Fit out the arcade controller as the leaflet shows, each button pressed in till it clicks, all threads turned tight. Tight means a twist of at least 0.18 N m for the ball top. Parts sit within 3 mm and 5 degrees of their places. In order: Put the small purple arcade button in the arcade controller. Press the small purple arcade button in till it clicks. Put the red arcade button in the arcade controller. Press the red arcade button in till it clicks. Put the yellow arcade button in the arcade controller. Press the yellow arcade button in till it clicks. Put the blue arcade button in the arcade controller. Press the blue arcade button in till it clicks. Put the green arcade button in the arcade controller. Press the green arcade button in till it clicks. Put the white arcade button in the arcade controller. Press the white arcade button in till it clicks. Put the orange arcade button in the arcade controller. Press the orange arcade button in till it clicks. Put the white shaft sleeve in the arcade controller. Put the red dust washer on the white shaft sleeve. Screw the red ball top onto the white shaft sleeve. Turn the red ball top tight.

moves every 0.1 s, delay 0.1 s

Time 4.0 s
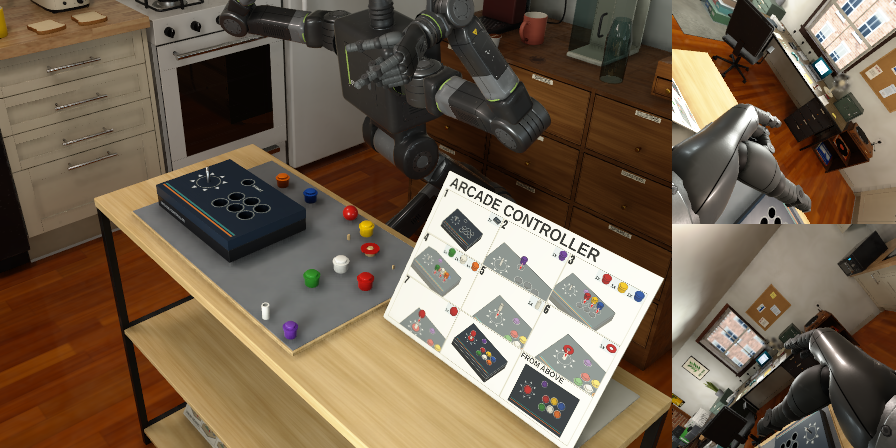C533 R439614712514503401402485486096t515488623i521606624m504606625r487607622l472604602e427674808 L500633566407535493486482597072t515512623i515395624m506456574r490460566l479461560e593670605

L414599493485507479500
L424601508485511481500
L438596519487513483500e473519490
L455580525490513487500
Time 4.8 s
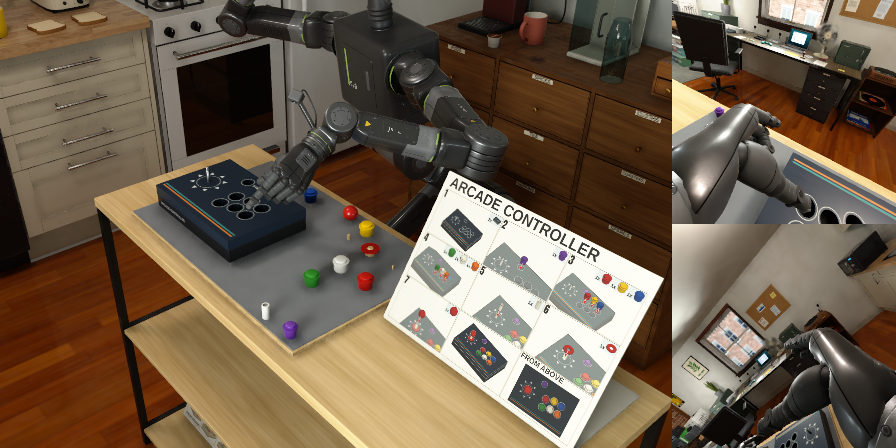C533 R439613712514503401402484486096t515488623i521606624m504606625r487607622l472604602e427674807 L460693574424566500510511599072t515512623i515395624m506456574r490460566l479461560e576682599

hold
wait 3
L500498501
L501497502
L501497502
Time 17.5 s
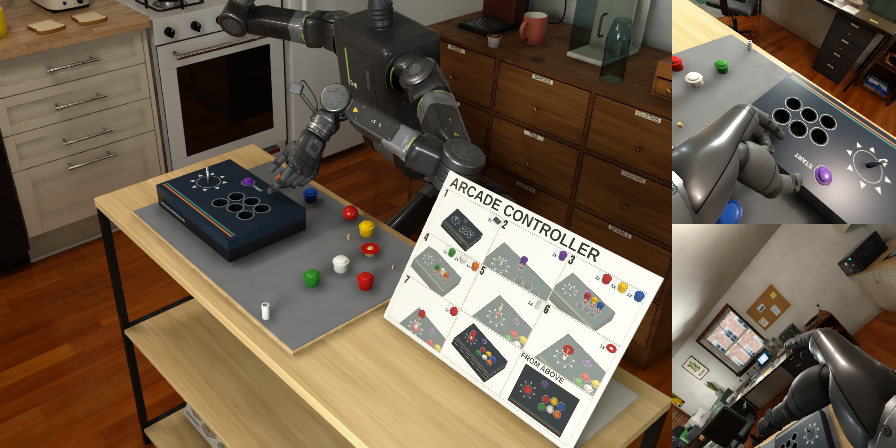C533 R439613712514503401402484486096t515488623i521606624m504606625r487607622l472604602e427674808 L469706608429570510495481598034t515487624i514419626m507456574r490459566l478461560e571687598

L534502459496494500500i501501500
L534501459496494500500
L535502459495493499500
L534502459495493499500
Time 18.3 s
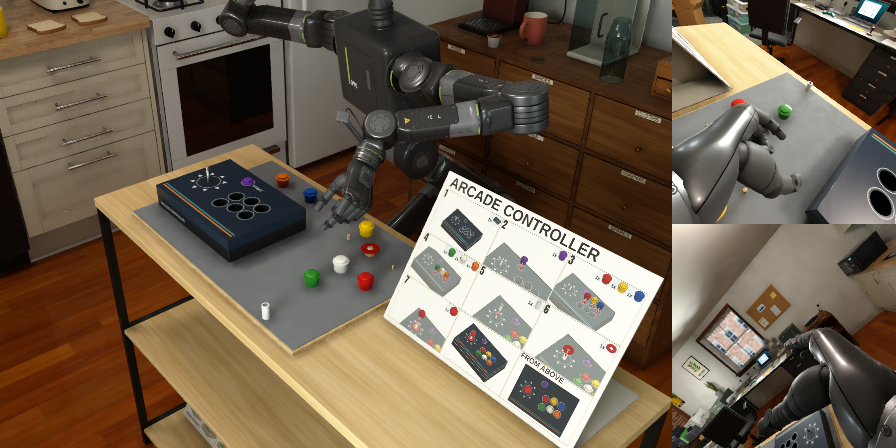C533 R439614712514503401402484486096t515488623i521606624m504606625r487607622l472604602e427674808 L497709573431571489477493597034t515487624i515420626m507456574r490459566l478461560e601660612

L533503459496494499500
L533504458496494499500
L531504461496494499500
L528504464497495500500
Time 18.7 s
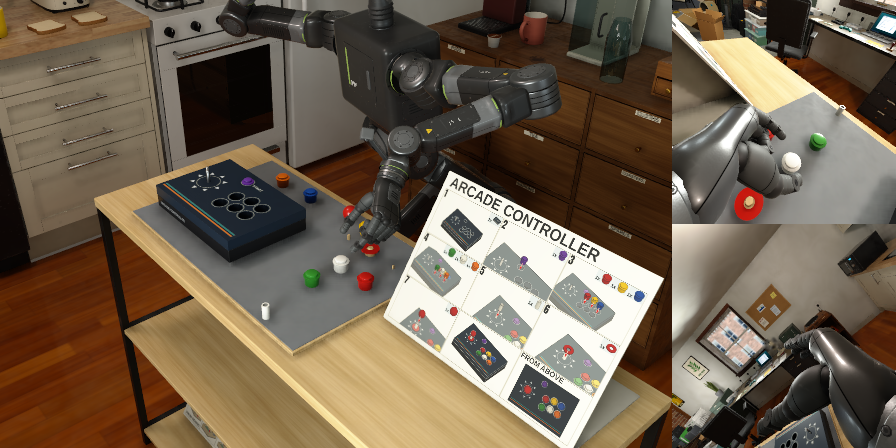C533 R439613712514503401402484486096t515488623i521606624m504606625r487607622l472604602e427674808 L511710556433571479469498595034t515487624i515420626m507456574r490459566l478461560e606654617

L523505470498496500500
L517506476
L509504485499499499500
L503502494
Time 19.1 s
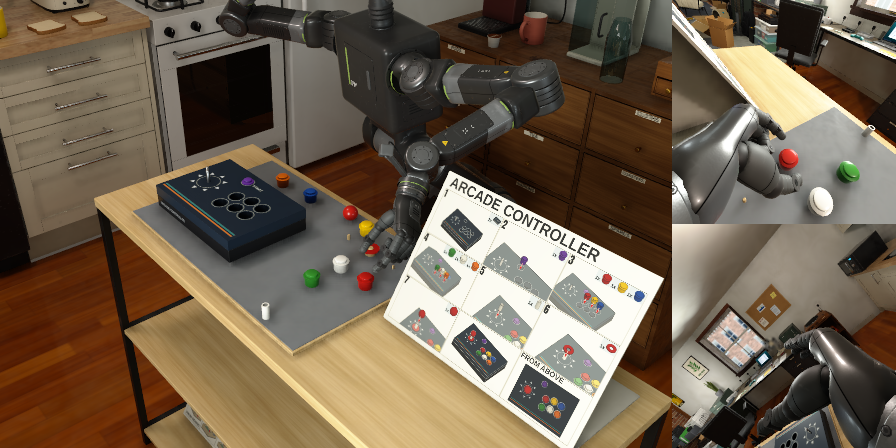C533 R439613712514503401402484486096t515488623i521606624m504606625r487607622l472604602e427674808 L519713545433571476466500594034t515487624i515420626m507456574r490459566l478461560e606654617

hold
hold
hold
hold
hold
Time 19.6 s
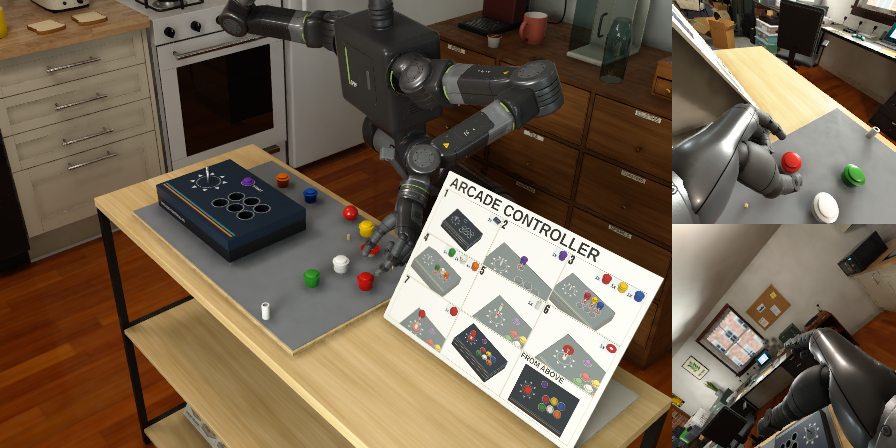C533 R439613712514503401402484486096t515488623i521606624m504606625r487607622l472604602e427674808 L519713545434571475465500594034t515487624i515420626m507456574r490459566l478461560e606654617

L499498501
hold
hold
L499499501
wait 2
L496510500t500495500i500505500
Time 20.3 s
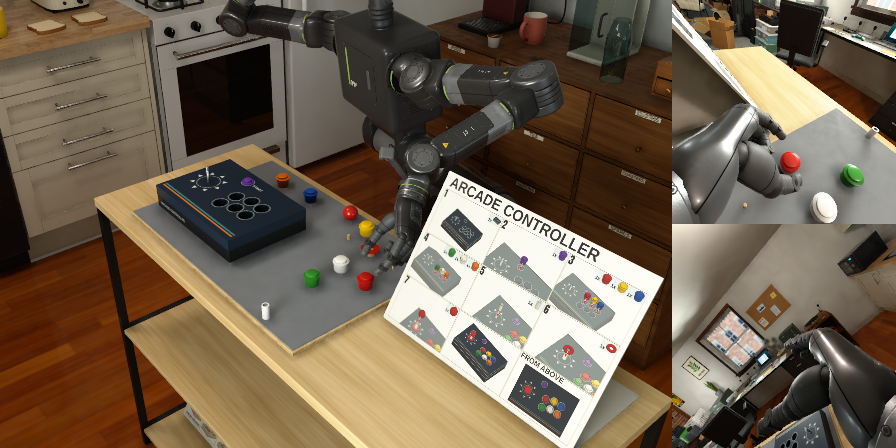C533 R439613712514503401402484486096t515488623i521606624m504606625r487607622l472604602e427674808 L518713545434571475465500594034t515487624i515420626m507456574r490459566l478461560e606654617

L492520498
L492521496i500505500
L496515495t500496500i500506500
L499507497t500496500i500506500
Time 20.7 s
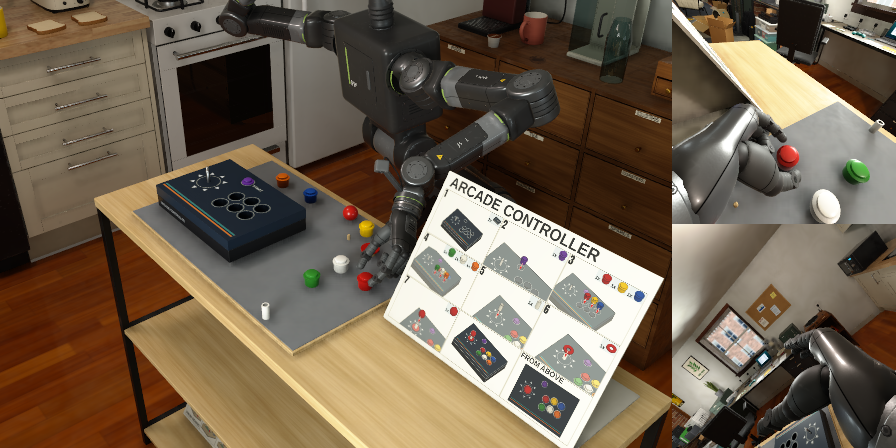C533 R439614712514503401402484486096t515488623i521606624m504606625r487607622l472604602e427674808 L516721543434571476465500594026t515482624i515426626m507456574r490459566l478461560e603659614

Lt500496500i500506500
Lt500496500i500506500
Lt500496500i500506500
Lt500499500i500502500
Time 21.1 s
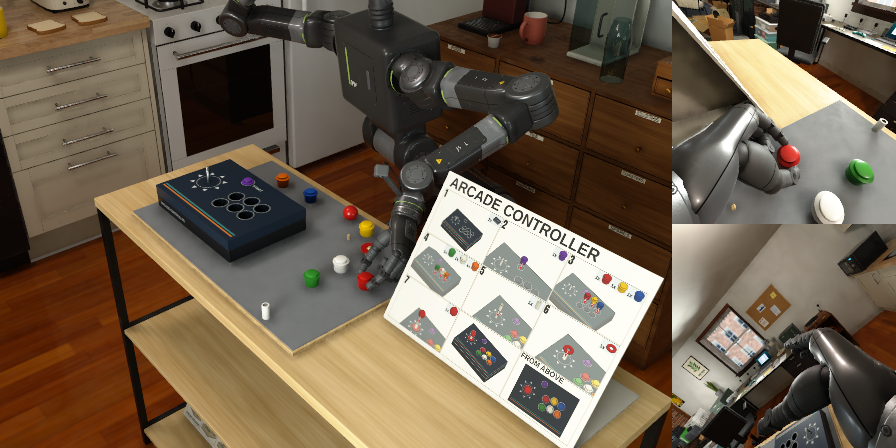C533 R439613712514503401402484486096t515488623i521606624m504606625r487607622l472604602e427674808 L516722543434571475465500594019t515478625i515432626m507456574r490459566l478461560e603659613

Lt501494499i501506498m500500499r500500499l501500499
Lt501491498i501509497m500500497r500500497l501500497
L498492502
L496481504t501490498i501509498m500500497r500500497l501500497
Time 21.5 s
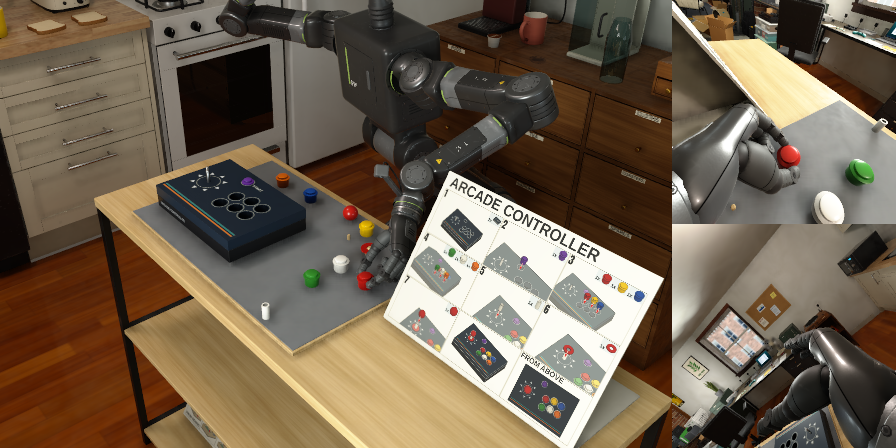C533 R439614712514503401402484486096t515488623i521606624m504606625r487607622l472604602e427674808 L516721543434571475465500594018t515478624i515433625m507456572r490459563l479461557e603659613

L489473510500501500500m500500497r500500497l501500498
L478471520500503500500t500490498m500500497l500500498
L469475529500504500500m500500497r500500497l500500498
L463480534500505500500
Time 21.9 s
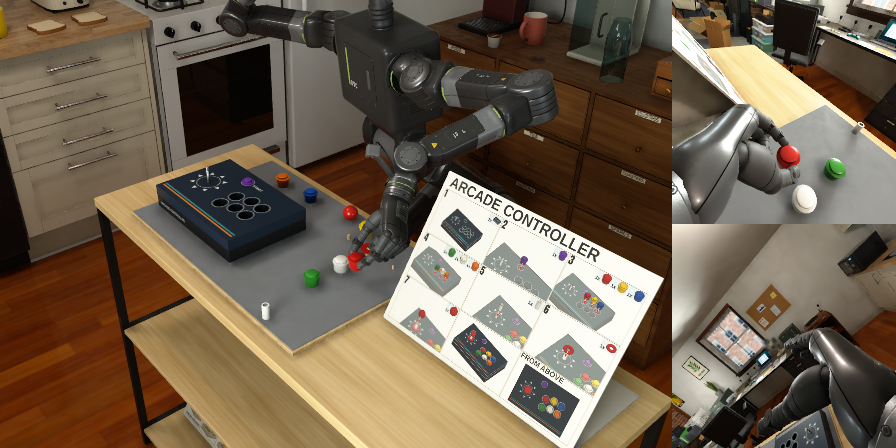C533 R439613712514503401402484486096t515488623i521606624m504606625r487607622l472604602e427674808 L508710550433571478468500595018t515477624i515433625m507456568r490460560l479460555e603658613

L460485536500505500500m500500497r500499497l500499498
L459489537499505500500
L458491538499506501500m500500497r500499498l500499498
L458492538500506501500
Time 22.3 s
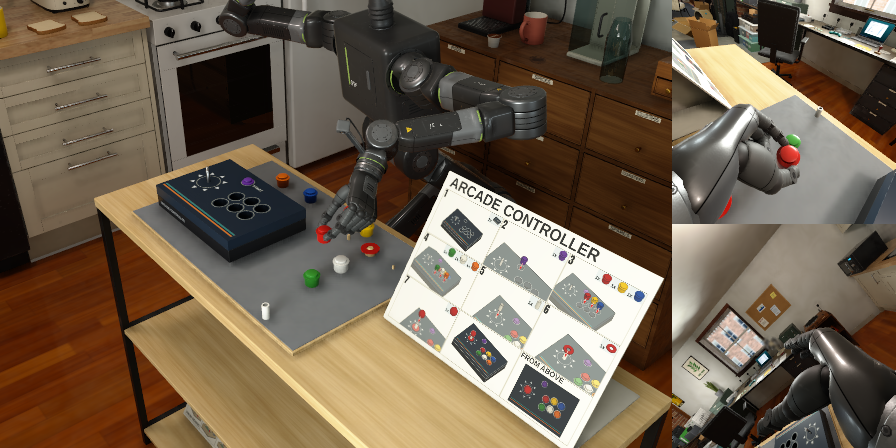C533 R439614712514503401402484486096t515488623i521606624m504606625r487607622l472604602e427674808 L491706565432571482475501597018t515477624i515433625m507456565r490459558l479459552e596667607

L458493538500506500500m500499498r499499498l500499499
L458494538500506500500
L458495539500506500500
L458495539500506500500
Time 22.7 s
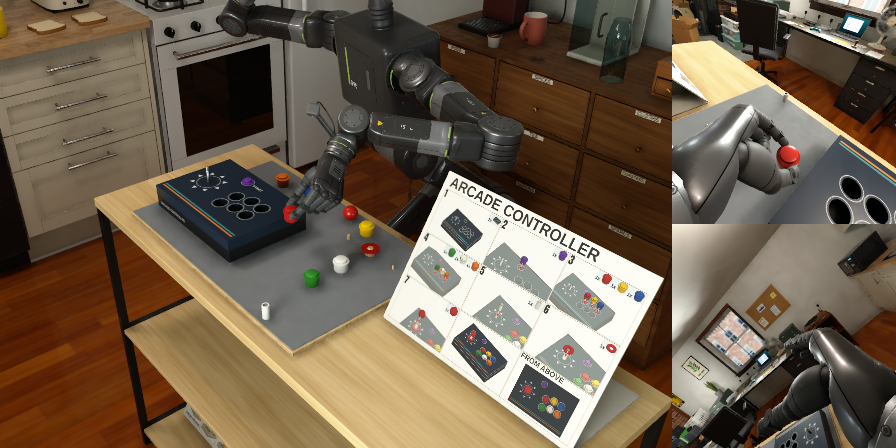C533 R439614712514503401402484486096t515488623i521606624m504606625r487607622l472604602e427674808 L474703580430571488483500599018t515477624i515433625m507455563r490458556l478458551e580682600

L458496539500506500500
L458496538500505500500e446526495
L460497536500505500500
L464498533500504501500
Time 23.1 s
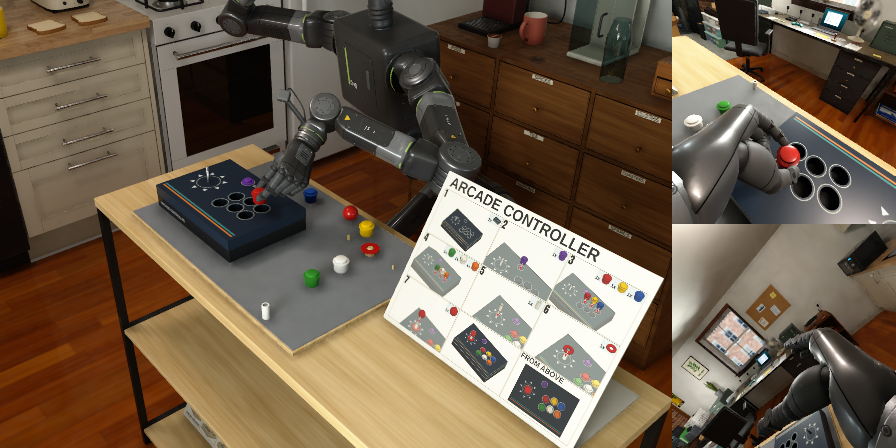C533 R439614712514503401402484486096t515488623i521606624m504606625r487607622l472604602e427674808 L456702596430571494491500600018t515477624i515433625m507455563r490458556l478458551e558694597

L471501529500503501500
L478503522
L486503514500501500500
hold
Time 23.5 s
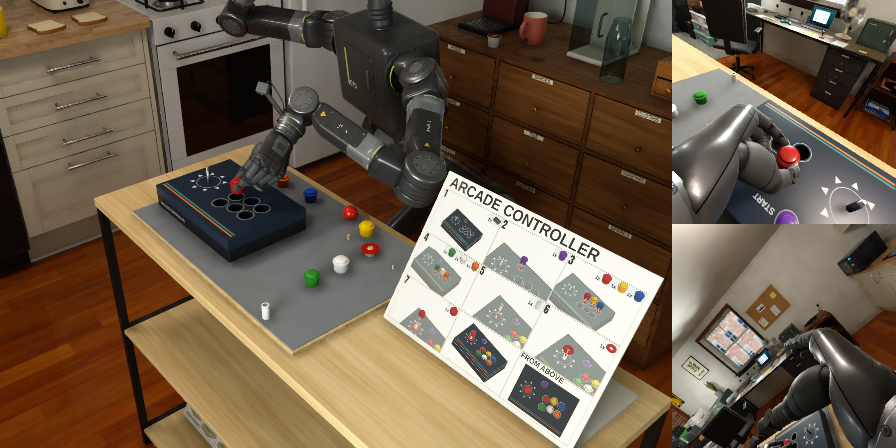C533 R438614712514503401402484486096t515488623i521606624m504606625r487607622l472604602e427674808 L446703605429571496494500600018t515477624i515433625m507455563r490458556l478458551e544699599

hold
hold
hold
hold
hold
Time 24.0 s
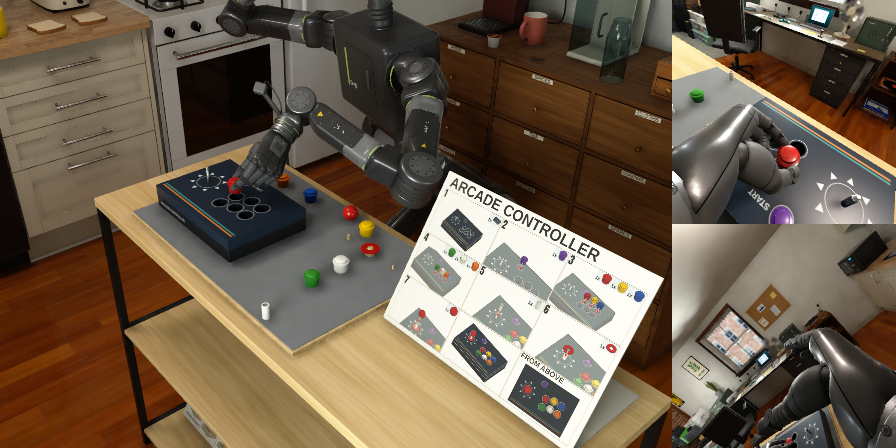C533 R439614712514503401402484486096t515488623i521606624m504606625r487607622l472604602e427674808 L446704606429571496494500600018t515477624i515433625m507455563r490458556l478458551e544699600

hold
L502500500
hold
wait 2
L501503501
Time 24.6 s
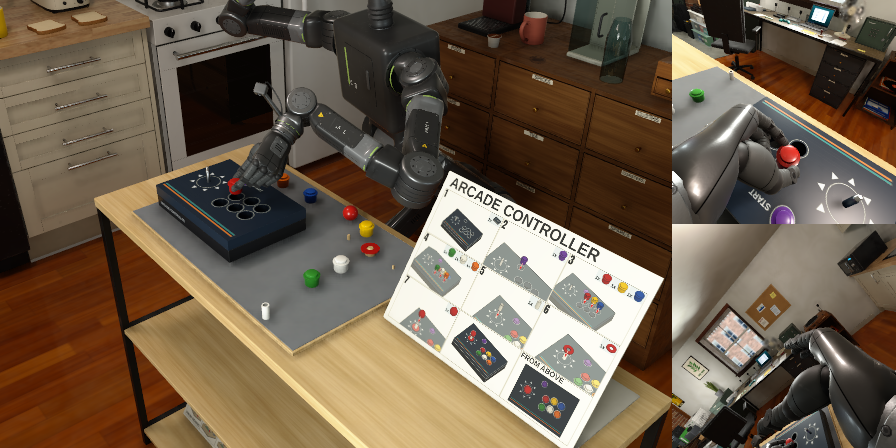C533 R439614712514503401402484486096t515488623i521606624m504606625r487607622l472604602e427674808 L446704605429571496494500600018t515477624i515433625m507455563r490458556l478458551e544699600

L501509501
L501514501
L501514501
L501509500
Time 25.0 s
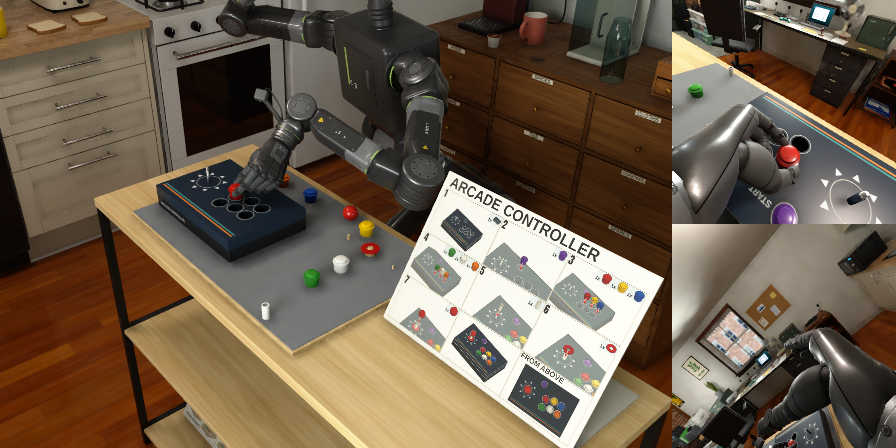C533 R439614712514503401402484486096t515488623i521606624m504606625r487607622l472604602e427674808 L446709606429571496494500600018t515477624i515433625m507455563r490458556l478458551e545701600

hold
hold
hold
L500498501t501495499i501505499
Lt499500500i500501500
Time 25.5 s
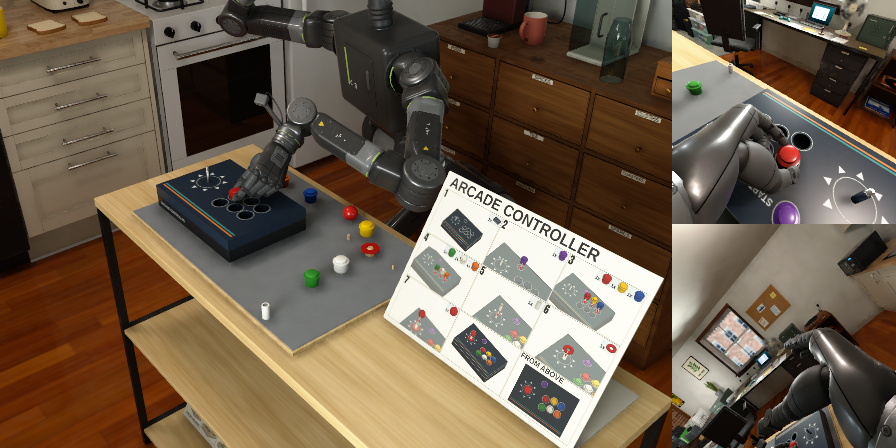C533 R439614712514503401402484486096t515488623i521606624m504606625r487607622l472604602e427674808 L446710605429571496494500600018t515477624i515433625m507455563r490458556l478458551e546701600

L501497501t500501500i500499500
L501496501t500501500i500498500
L501494500t500502500i500498500
L501492501501500500500t500503500i500497500
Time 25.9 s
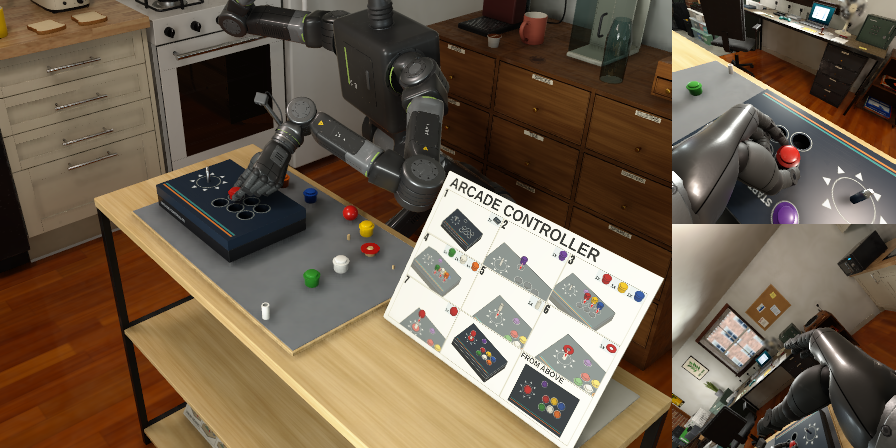C533 R439614712514503401402484486096t515488623i521606624m504606625r487607622l472604602e427674808 L446709606429571496494500600021t514479624i515431626m507455563r490458556l478458551e545701600

L501488506506500500500t500508500i500491500m500501504r500500503l500501501e496494498
L501486513511500501500i500490500m500500506r500501504l501502505e493494499
L500489518516500501500m499500506r500502508l500501504
L501496519517500501500m499500506l500501503
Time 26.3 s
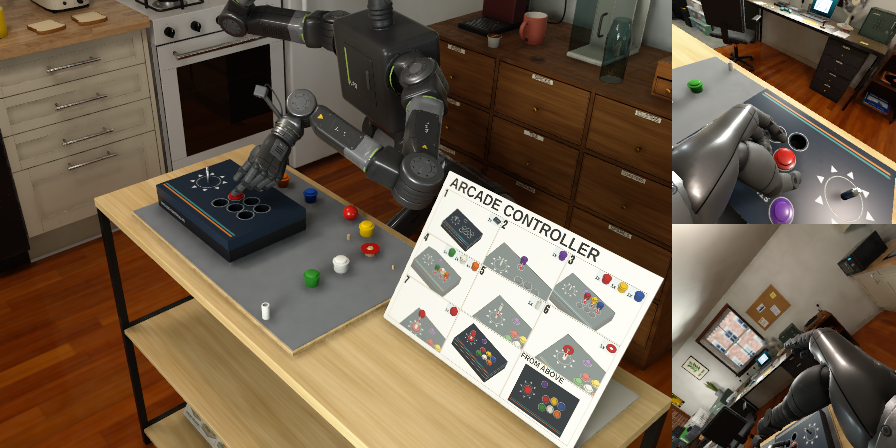C533 R439614712514503401402484486096t515488623i521606624m504606625r487607622l472604602e427674808 L446705609429570503494489599033t514486624i515422626m507455568r490459559l478460554e543700600

L501504513511500500500t501500500m500501505l500500502
L501511506504500500500m500501504r500500502
L500513501r500500502l501500502
L501515501
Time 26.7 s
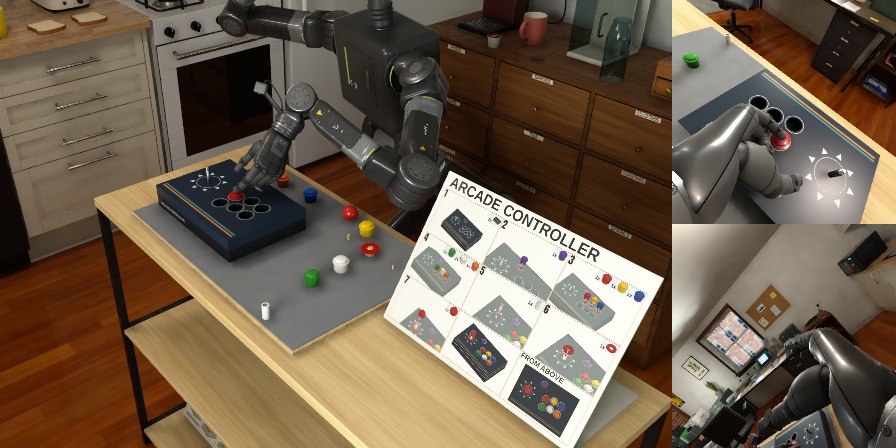C533 R439614712514503401402484486096t515488623i521606624m504606625r487607622l472604602e427674808 L446706613428568512494477597033t515487624i516421625m506456574r490460565l478460557e543701600

L499514501501501499500i498497500l500500502
hold
L498512502i496495500l500500501
Li495494500
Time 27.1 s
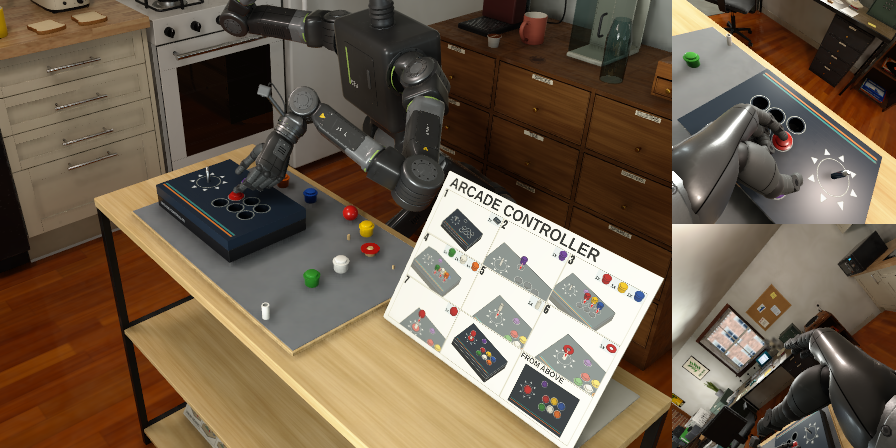C533 R439614712514503401402484486096t515488623i521606624m504606625r487607622l472604602e427674808 L447707613427567511494478597032t515487624i518423625m506456574r490460566l478460559e544702601

hold
L498508502i496493501
L498502501i495493501
L503497499i495493501
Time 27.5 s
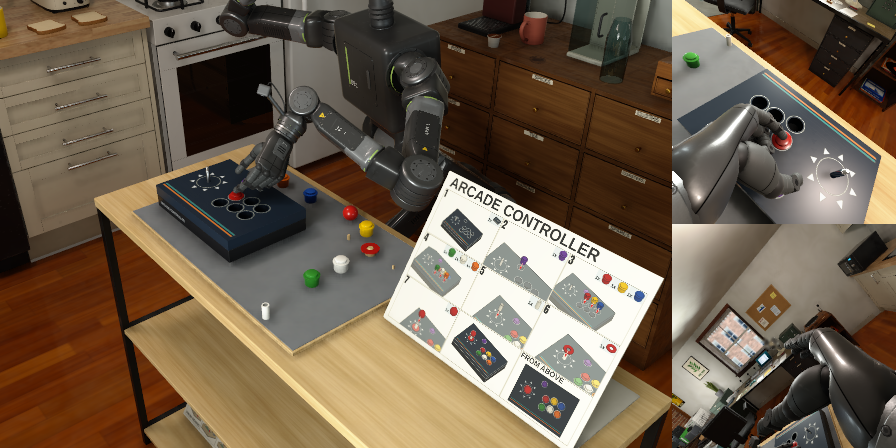C533 R439614713514503401402484486096t515488623i521606624m504606625r487607622l472604602e427674808 L447707614427568511494478597033t515487624i517421626m506456574r490460566l478460559e543702601

L513495496i494494500
L527495492500502499500
L539497489498504500500e550482493
L547498487497505501500i501502499e567472495
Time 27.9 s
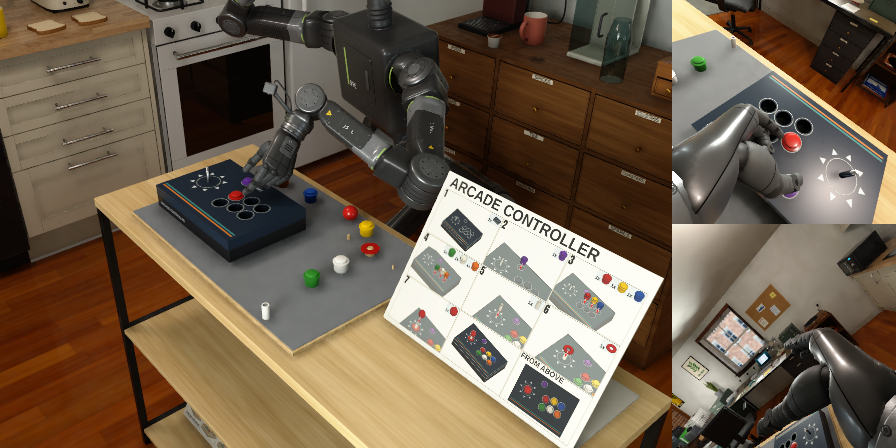C533 R438614712514503401402484486096t515488623i521606624m504606625r487607622l472604602e427674808 L455705611429569513497478598036t515487624i512415626m506456574r490460566l478460559e554698598

L551499487496506501500i502504500
L550500487496507500500
L547501489495508500500i502502500
L545501490495508500500e570419531
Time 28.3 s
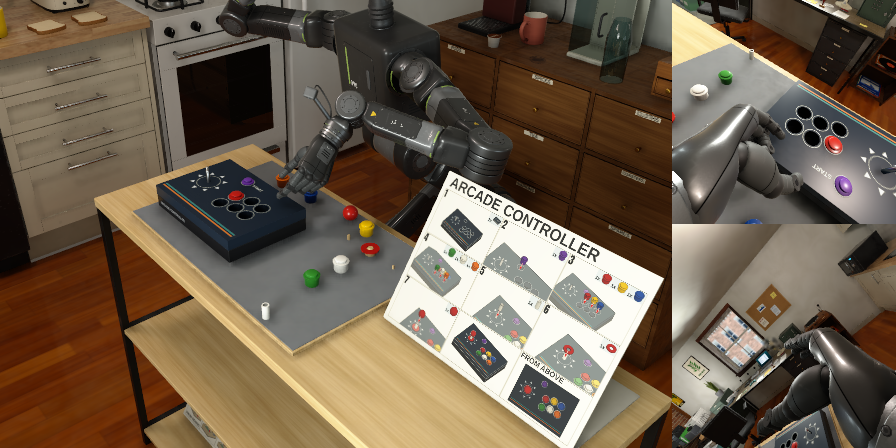C533 R439613712514503401402484486096t515488623i521606624m504606625r487607622l472604602e427674808 L476706605429569515506484599034t515487624i514419626m506456574r490460566l478460559e587676602

L548501489495509500500e561419545
L551501486495509501500e553429554
L552502486495508501500
L552502486495508501500
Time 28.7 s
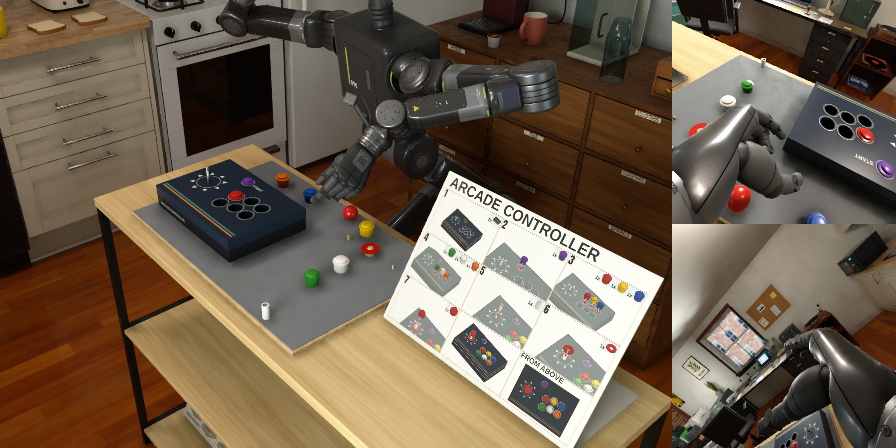C533 R439613712514503401402484486096t515488623i521606624m504606625r487607622l472604602e427674808 L496707601431570519518492598034t515487624i515419625m506456574r490460566l478460559e608648622

L550504486495508501500
L549505486495507500500
L543506487496506500500
L535508487497505500500
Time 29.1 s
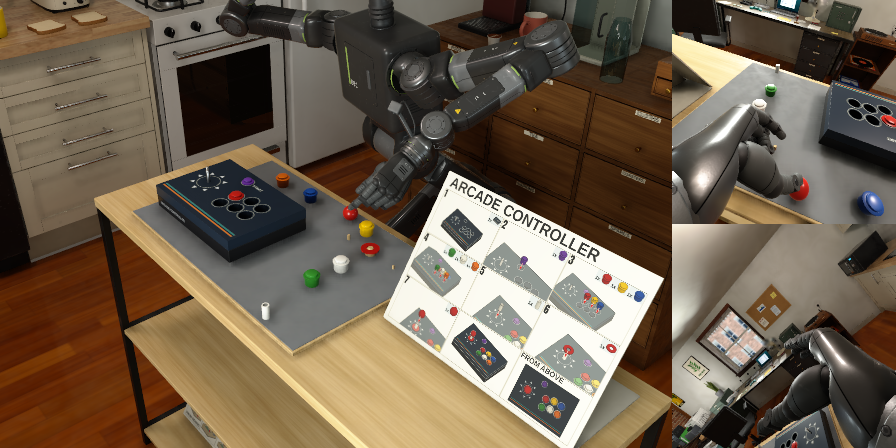C533 R439613712514503401402484486096t515488623i521606624m504606625r487607622l472604602e427674808 L517709595432570520528499596034t515487624i515419625m506456574r490460566l478460559e617638639

L523511488
L513512491499502500500
L505508496
hold
